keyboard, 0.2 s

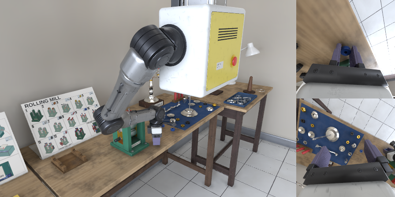R 238 305 1312, 37 93 -5, -12 0 -99, 94. L 32 606 1026, 0 100 0, 5 0 -100, 26. Base. Camera 625, -1 32 95, 100 2 0

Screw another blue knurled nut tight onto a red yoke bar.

L> x26
